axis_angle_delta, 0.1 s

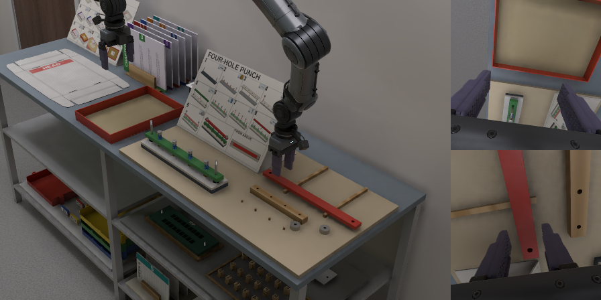R 198 -366 85, 0 1 -100, -100 -2 0, 45. L 40 291 266, 0 0 -100, 100 0 0, 94. Base. Camera -1023 -1422 1145, 58 62 -53, 74 -67 2

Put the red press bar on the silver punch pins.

right position: 0.0 -0.4 0.5; rotation: -0.25 -0.24 -0.94 0.1
left position: 0.0 0.0 0.0
base: 0.0 0.0 0.0
